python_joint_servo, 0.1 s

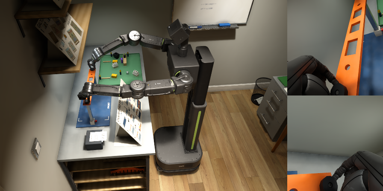R joints 107 14 -123 50 84 -72 83, 714 -201 256, 0 0 -100, 71 -71 0, 14, tips 10 21 104, 14 58 105, 5 36 56, -8 33 50, -18 33 45. L joints 93 14 -88 23 114 -66 -45, 726 159 256, 0 0 -100, -66 76 0, 15, tips 14 -19 105, 13 -58 105, 5 -36 56, -8 -33 51, -18 -33 46. Torso joints 759. Base. Camera 412 1325 1386, -5 -72 -69, -100 8 -2
right.servo_j([1.864, 0.243, -2.140, 0.881, 1.458, -1.257, 1.455])
right.gripper.move(0.014)
right.move_thumb(0.010, 0.021, 0.104)
right.move_index(0.014, 0.058, 0.105)
right.move_middle(0.005, 0.036, 0.056)
right.move_ring(-0.008, 0.033, 0.050)
right.move_little(-0.018, 0.033, 0.045)
left.servo_j([1.625, 0.244, -1.534, 0.397, 1.985, -1.149, -0.785])
left.gripper.move(0.015)
left.move_thumb(0.014, -0.019, 0.105)
left.move_index(0.013, -0.058, 0.105)
left.move_middle(0.005, -0.036, 0.056)
left.move_ring(-0.008, -0.033, 0.051)
left.move_little(-0.018, -0.033, 0.046)
torso.move(0.759)
base.move(0.000, 0.000, 0.000)

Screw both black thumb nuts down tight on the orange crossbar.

right.servo_j([1.872, 0.280, -2.129, 0.933, 1.445, -1.205, 1.391])
right.gripper.move(0.015)
right.move_thumb(0.010, 0.019, 0.104)
right.move_index(0.014, 0.059, 0.105)
right.move_ring(-0.008, 0.034, 0.050)
right.move_little(-0.018, 0.033, 0.046)
left.servo_j([1.637, 0.322, -1.585, 0.579, 1.928, -1.068, -0.582])
left.gripper.move(0.017)
left.move_thumb(0.013, -0.017, 0.105)
left.move_index(0.013, -0.060, 0.105)
left.move_little(-0.017, -0.033, 0.046)
